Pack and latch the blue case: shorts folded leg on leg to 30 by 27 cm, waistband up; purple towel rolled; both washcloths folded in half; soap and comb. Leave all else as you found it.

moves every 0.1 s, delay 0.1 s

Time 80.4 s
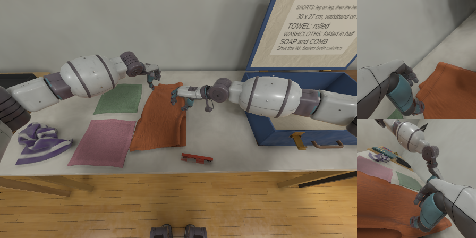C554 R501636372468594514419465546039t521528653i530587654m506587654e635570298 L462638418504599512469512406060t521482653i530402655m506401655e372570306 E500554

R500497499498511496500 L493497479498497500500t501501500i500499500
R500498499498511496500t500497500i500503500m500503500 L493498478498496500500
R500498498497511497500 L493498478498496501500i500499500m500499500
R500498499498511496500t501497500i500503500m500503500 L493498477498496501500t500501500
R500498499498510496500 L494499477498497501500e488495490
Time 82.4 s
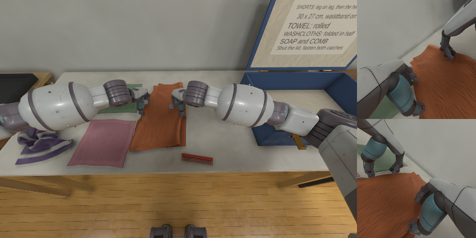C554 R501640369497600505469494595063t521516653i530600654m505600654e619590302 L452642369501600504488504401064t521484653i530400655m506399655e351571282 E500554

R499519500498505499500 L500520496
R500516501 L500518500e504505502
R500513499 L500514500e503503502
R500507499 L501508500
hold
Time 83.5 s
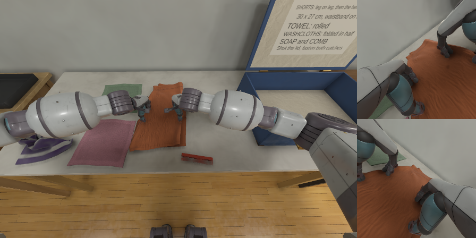C554 R500649369499600503477497597063t521517653i530600654m506600654e616594303 L452651367500600502488502401063t520483653i530400655m506400654e351574281 E500554

Rt501512499i499493499m500496499 L499505501t502488499i500508499m500504499
Rt501516498i499491499m500494499 Lt502484498i500509499m500506499
Rt501514498i500491499m500494499 Li500508499m500506499
Rt501509499i500494500m500495500 Lt501490499m500505500
Rt500503500m500496500 Lt501496500
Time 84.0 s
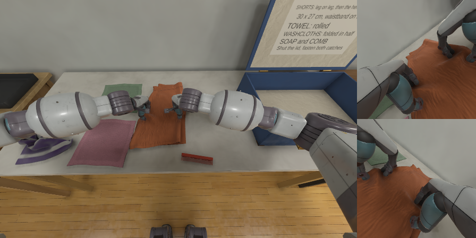C554 R500649369499600503477497597040t522532652i530589653m506595654e616594302 L452651366501600502488502401042t521471652i530411654m506406653e351574281 E500554

Ri500499500 Li500501500m500502500
Rt500497501i500501500 Lt500501501i500499501
Rt500494502i500502501m500498501 Lt500504501i500498501m500501501
Rt500493502i500503501 Lt500505501i500497501
Rt500495501i500500501m500499500 Lt500503501i500499500
R501504500t500499500 L499504500t500502501i500501500
Rt500504499i500497499m500498499 Lt500497500i500504499m500501499
Rt500507499i500496499m500497499 Lt501493499i500507499m500503499
Rt501510499i500494499m500496500 Lt501489498i500509498m500505499
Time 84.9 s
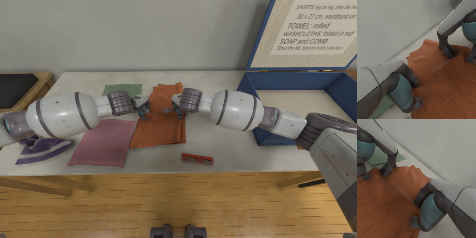C554 R500649369499600503477497597040t522530653i530589655m506592654e616594302 L452651367501600503488503401039t521470653i530412654m506409654e351574281 E500554

Rt501515497i500491498m500494499 Lt501485497i500510498m500506499
Rt502521494i500486497m500492498 Lt502481495i500512497m500507498
Ri500488497m500492498 Lm500506499
Rt501508498i500494499m500495499 Lt501493498i500506499
Rt499499501i500499500m500498500 Lt499501501i500501500m500501501
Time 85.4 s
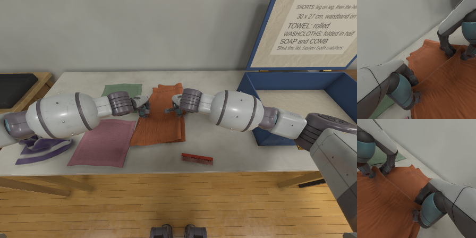C554 R500649369499600503477497597011t523549648i530577652m506584652e616594302 L452651366501600503488503401013t523453649i530424652m506417652e351574280 E500554

R500502500t499496502i500500501m500500501 Lt499503502i500500501
Rt499495502i500501501 Lt499505502i500499501m500500501
Rt499497502i500500501m500499501 Lt500501501i500501500m500501500
Rm500498500 Lt500501501i500501500
Rt500503500i500497500m500497500 Lt500498500i500503500m500502500
Rt500506498i500495499m500495499 Lt500492498i500507499m500504500
Rt501510497i500492498m500494499 Lt501487496i500511497m500506499
Rt501511496i500492497m500494498 Lt501483494i500513496m500508498
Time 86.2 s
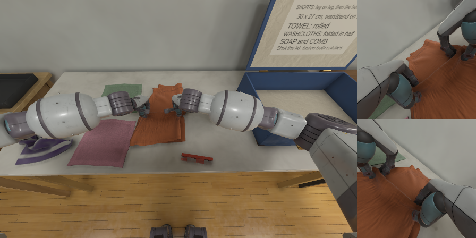C554 R500649369499600503477497597012t522547651i530576653m506581654e616594302 L452651367501600503488503401012t523454651i530425653m506419653e351574281 E500554

Rt502516494i500489496m500493498 Lt502480493i499515495m500508498
Rt502518493i500487496m500493498 Lm500507498
Rt502522491i499484495m501493498 Lt502477490i499518493m500509497
Rt502523490i499482494m501492498
Rt503525489i499481493m501492498 Lt503475489i500520492m501509497
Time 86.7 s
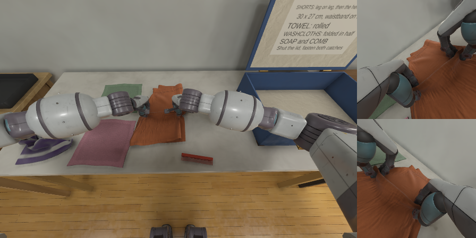C554 R500649369499600503477497597003t523551650i530574653m506575652e616594302 L452651367501600503488504401005t523451650i529427653m506423653e351574281 E500554

Ri500480492m500492497 Lt503474489i500521492m501509497
Rt503526488m500491497 Lt503474488m501510497
Rt503527488i500479492 Lt503473488i500522492
Li500522491m500510496
Ri499478491m500491496 Lt503472488m500510496
Rt503528487m500490496 Li500523491m500511496
hold
Lt503471487
Ri498477491 Li500524490
Lm501511495
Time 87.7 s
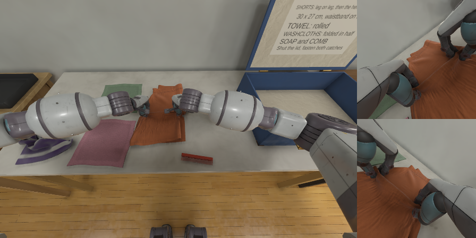C554 R500649369499600503477497597002t523551651i531574654m505573653e616594302 L452651367501600504488504401004t523451651i529427654m505426654e351574281 E500554

Li501524490
Rm501490496 Lt504470486
hold
hold
R501500501t503529487 L499501500
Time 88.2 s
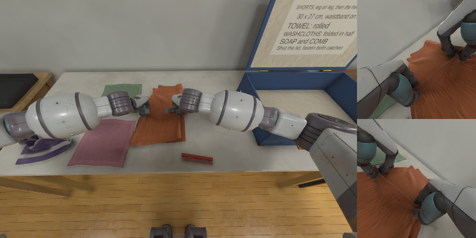C554 R500649369499600503477497597001t522551651i529573654m505573653e616594302 L452651367501600504488504401004t523451651i528428654m506426653e351574281 E500554

R501497501 L499497500
R501492501 L499491500
R501486500t504529486i500476490m501490496 L499484500
R500482500 L499479500
R500481500 L499478500m500510496
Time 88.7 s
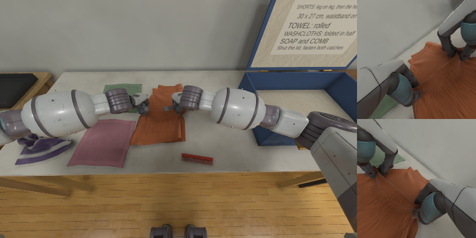C555 R500645369499600503477497597001t522552651i529574654m506572654e616593302 L452646366501600503488503401003t523451651i528427654m506427653e350573280 E500554

R500482500t503530486e501489506 L499480500
R501483501 L500482501
R500487500 L500486500t503469486
R500491500i500475490m501489495 L500490500e499493502
L499494500i501525490
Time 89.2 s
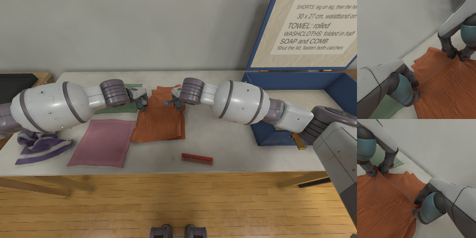C554 R500636369499600503477497597001t522552651i529574654m506573654e617589305 L452637366501600503488503401003t523451651i528427654m505428653e349569280 E500554

Lm501510496
hold
Lt502467485m501511496
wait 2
Lm500511495
R500497500 L500498499t502466484i493522490
R501492499 L500493499
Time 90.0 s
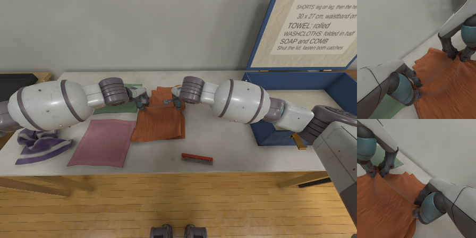C554 R500636369499600503477497597001t522551651i529573655m506572654e617589305 L452636367501600503488503401001t525452652i536431654m506429654e349568281 E500554

R501484499501500500500 L500485500501500500500m501511495
R501478499502501500500 L500478500502500500500i491519491
R500473500502501500500 L500472499502500500500
R500469499502500500500e502486506 L499469499502500500500
R500467500502500500500e502484507 L499467500502501500500i492521491
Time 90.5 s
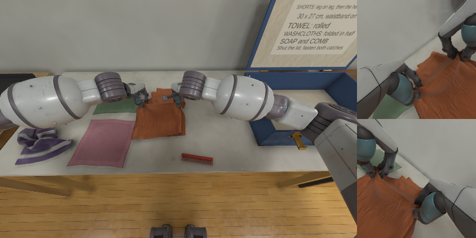C554 R500628369499600505478495597001t522551651i529573655m506572654e617586306 L452628366501600505488505401000t523451652i537433654m505429654e348566280 E500554

R501466499502501500500e502484507 L500467500502501500500t503466484
R501468499502501500500e501487506 L500467500502501500500i494522490
R501467500503500500500e502486505 L499467500503500500500i498524489m501511495
R501468500502500500500e500486506 L499468499503500500500
R502467500502501501500e501486506 L499468500
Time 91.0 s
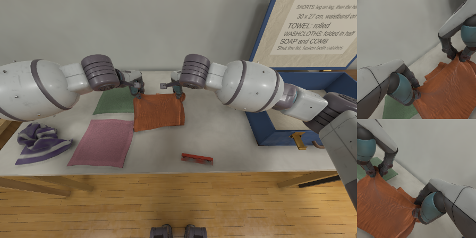C554 R500611368498600509478490597001t522551651i529573655m506572654e618579309 L452612366501600509487509401001t521451652i528431655m505429654e346560280 E500554

R502469499502501500500e501486505 L500469500502501500500e498486501
R502468500502501500500e500486505 L499469500502501500500
R502468500502501500500e500485506 L499468500503500500500
R501470500502500500500e500486506 L499470500502500500500
R501470500503500500500e500486505 L499470501502500500500
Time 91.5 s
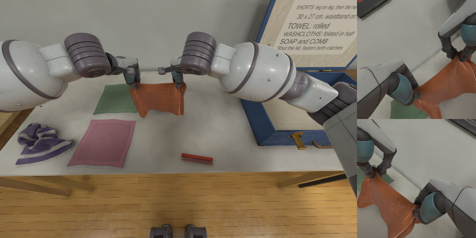C554 R500595368497599513479487597001t522552651i529573655m507572654e618572312 L453596367502599514487514402001t520451652i525431654m505430653e345554280 E500554

R502469501503501500500e500485505 L499469501502501500500
R502471500502501500500e500486505 L500470500503501500500
R503471500502501500500e499486505 L501471500
R505470501503501501500e503486502 L502471502503500500500t506465484
R507471502503501501500 L505471503503500500500
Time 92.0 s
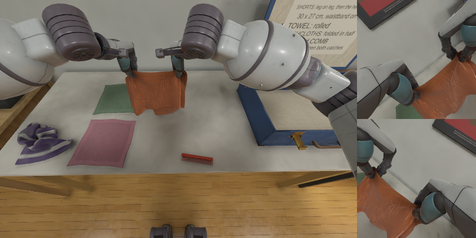C554 R501580368496598517480482596001t522552651i529573655m507572654e617565314 L453581367503598518486518403001t520452652i525431654m505430653e345548281 E500554

R511472503503501500500 L508471504503501500500
R513472504502501500500 L511471505503501499500
R516473505502501500500 L514473506
R517473506503501500500 L515473507503500500500
R519473507503501500500e514485493 L518472508503501500500e512489520
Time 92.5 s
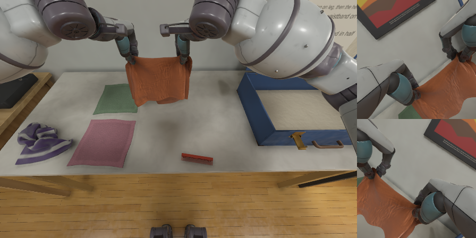C554 R505566370496597522481478596001t522552651i529573655m507572654e620559314 L458567369504597522485523404001t520451652i525431654m505430653e348545286 E500554

R521474507503501501500i500475489e516485491 L519473508503501500500e514488519
R523472508503501501500 L521473508503501500500e516488521
R524474508503501500500 L522474508503501500500
R523476508503501500500 L521476509503500500500
R522477508 L520477509503500499500
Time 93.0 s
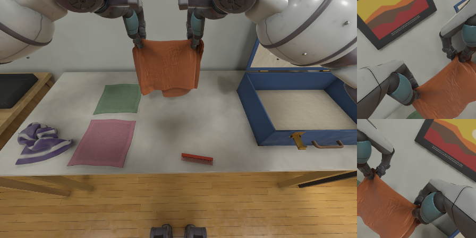C554 R515553373495596527483472595001t522552651i529573655m507572654e627552310 L468554373504596527483527405001t520451652i525431654m505430653e356540296 E500554

R519481507502500501500 L517481507
R515486505 L513485505502501500500
R509492503501501500500 L508490504
R504496502
R501498501
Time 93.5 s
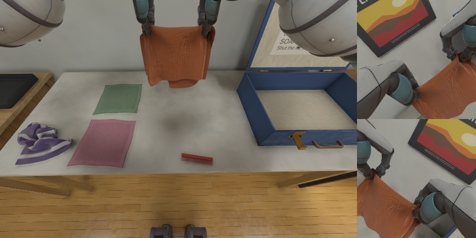C554 R523545376494595530484470594001t522552651i529573655m507572654e632549306 L476546377505595530483530406001t520451652i525431654m505430653e362537303 E500554

hold
hold
hold
hold
hold
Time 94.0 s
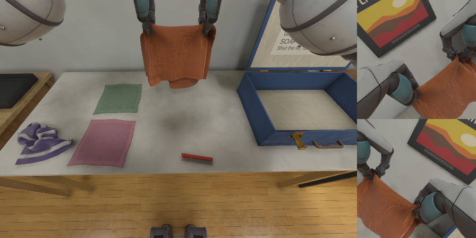C554 R524544376495595530484469594001t522552651i529573655m507572654e632549306 L476545377505595530483531406001t520451652i525431654m505430653e363537304 E500554

hold
hold
hold
hold
hold
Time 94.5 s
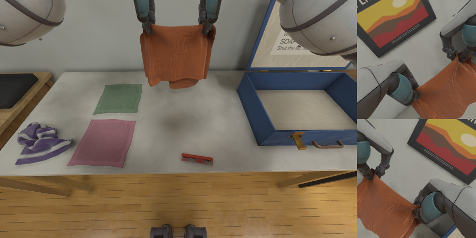C554 R524544376495595530484469594001t522552651i529573655m507572654e632549306 L476545377505595530483531406001t520451652i525431654m505430653e363537304 E500554

hold
hold
hold
hold
hold
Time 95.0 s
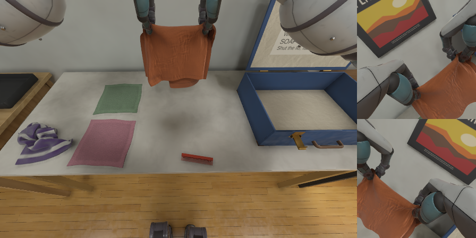C554 R524544376495595530484469594001t522552651i529573655m507572654e632549306 L476545377505595530483531406001t520451652i525431654m505430653e363537304 E500554

hold
hold
B500497500
B500495500
B500492500
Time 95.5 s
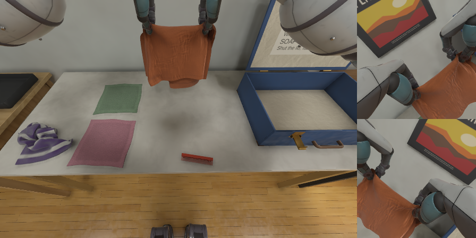C554 R524544376495595530484469594001t522552651i529573655m507572654e632549306 L476545377505595530483531406001t520451652i525431654m505430653e363537304 E500554

B500489500
B500486500
B500484500
B500483500
B500480500
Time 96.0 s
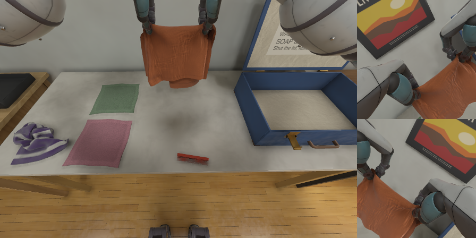C554 R524544376495595530484469594001t522552651i529573655m507572654e632549306 L476545377505595530483531406001t520451652i525431654m505430653e363537304 E500554

B500478500
B500475500
B500473500
B500471501
B500469501
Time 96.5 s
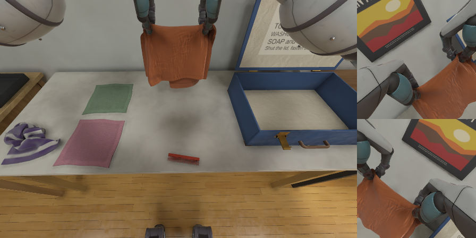C554 R524544376495595530484469594001t522552651i529573655m507572654e632549306 L476545377505595530483531406001t520451652i525431654m505430653e363537304 E500554

B500467500
B500466500
B500465500
B500463500
B500461500
